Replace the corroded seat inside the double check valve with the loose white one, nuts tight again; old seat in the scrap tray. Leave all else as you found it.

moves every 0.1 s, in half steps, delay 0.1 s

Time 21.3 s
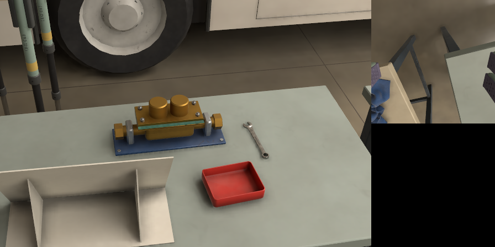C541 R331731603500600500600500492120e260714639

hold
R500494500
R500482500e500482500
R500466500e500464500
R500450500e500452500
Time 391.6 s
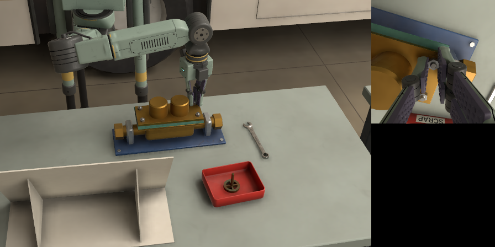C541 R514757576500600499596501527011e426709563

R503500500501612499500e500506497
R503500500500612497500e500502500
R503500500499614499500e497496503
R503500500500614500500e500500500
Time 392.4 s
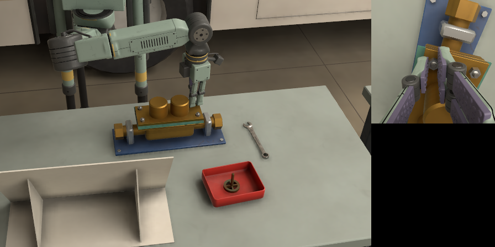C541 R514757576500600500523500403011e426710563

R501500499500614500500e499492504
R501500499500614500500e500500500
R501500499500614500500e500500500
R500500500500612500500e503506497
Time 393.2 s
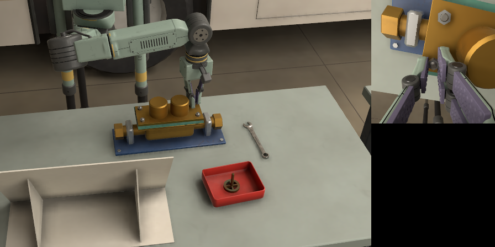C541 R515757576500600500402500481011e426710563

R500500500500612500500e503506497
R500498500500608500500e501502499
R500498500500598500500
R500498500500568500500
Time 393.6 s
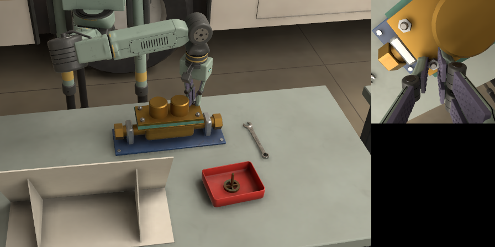C541 R515757576500600500417500555011e426709563

R500498500500534500510
R501498501500510500507
R501498501500502500500
R500500500
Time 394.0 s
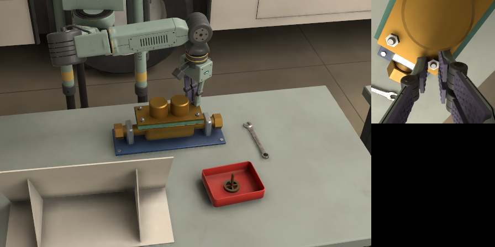C541 R515757576500600500432500573018e426707564

R499502499500492500500
R499502499500456500500e504526487
R500500500500414500500
R500500500500392500500
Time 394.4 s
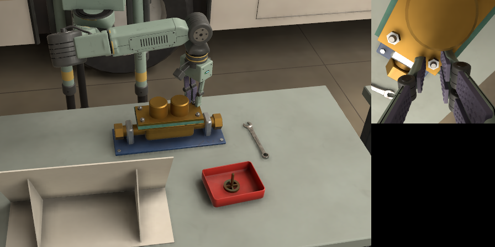C541 R514757576500600500419500558018e426711562

R500500500500386500500
R500500500500388500500
R500500497500390500500e507520493
R500502500500388500500e504512496
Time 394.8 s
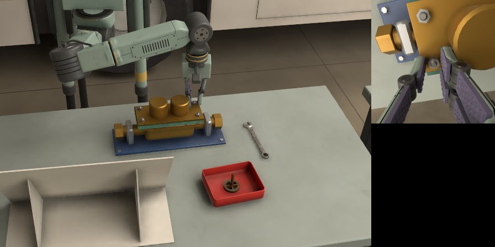C541 R515757576500600500402500481018e428718560

R500500500500386500500e500494503
R501500501500388500500
R500500500500388500500e500500500
R500500500500388500500e499502499
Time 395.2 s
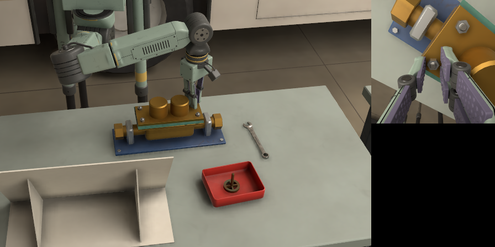C541 R515757576500600500445500417018e429719559

R500500500500386500500e496494501
R500500500500386500500e500500500
R499500499500386500500e501506499
R500500500500388500500e500500500
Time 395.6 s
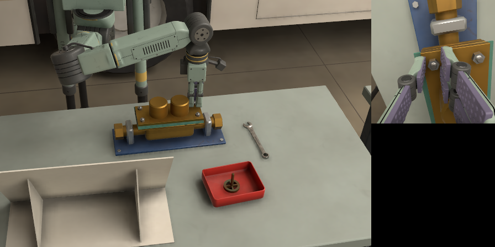C541 R515757576500600500522500402018e429719559

R500500500500386500500e500500500
R500500500500388500500e499496501
R500500500500386500500e500500500
R500500500500388500500e499496501
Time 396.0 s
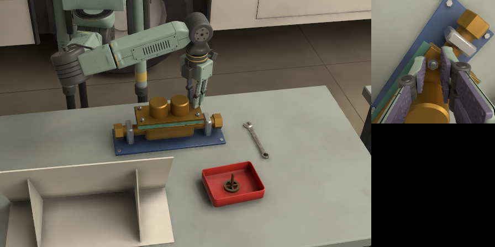C541 R515757576500600500585500448018e429718559

R500500500500386500500
R500500500500386500500e500500500
R500500500500386500500e500500500
R500498500500386500500e496488504
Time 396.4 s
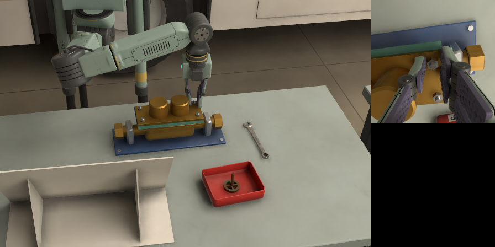C541 R515757576500600500597500526018e429719559

R500500500500386500500e501502499
R500500500500390500500e499494501
R500502500500396500489e500500500
R500500500500432500500
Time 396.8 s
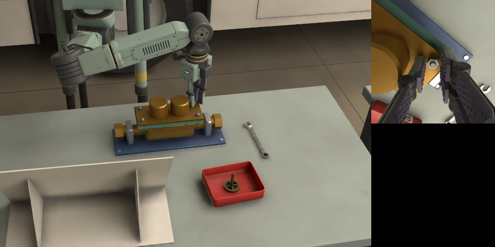C541 R515757576500600500548500587018e428718559

R500500500500472500500
R500500500500494500500
hold
hold
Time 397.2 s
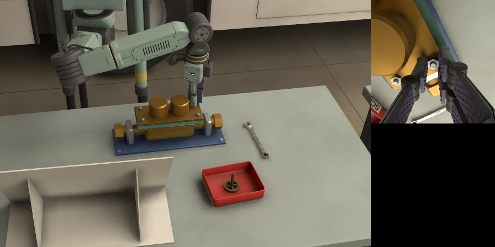C541 R515757576500600500529500596012e429719559

hold
hold
R500500500500544500500
R500500500500590500500
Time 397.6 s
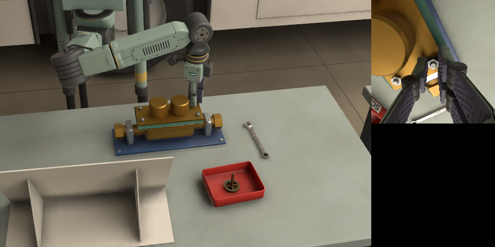C541 R515757576500600500538500592012e428718560

R500500500500612500500
R501500501500612500500
R501500501500612500500e493470513
R501500501500612500500e496484507
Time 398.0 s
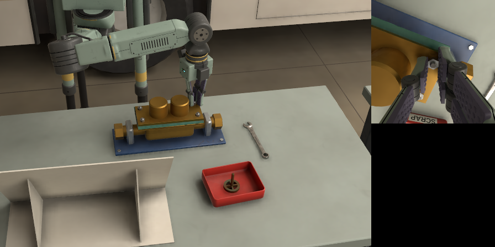C541 R514757575500600500593500536012e426710563

R501500501500610500500e500504497
R501500501500610500500e500500500
R501500501500614500500e501504499
R501500501500614500500e497496503
